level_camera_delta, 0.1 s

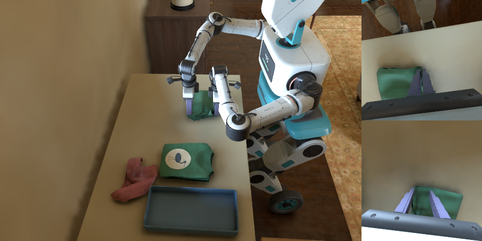R -1 995 1050, 0 100 8, 7 -8 99, 50. L 133 1018 1038, 1 100 8, -7 8 -99, 7. Base. Camera 1790, -3 72 70, 100 5 0

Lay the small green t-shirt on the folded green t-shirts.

R500500498501500500508 L500501500500500500497 B500500500
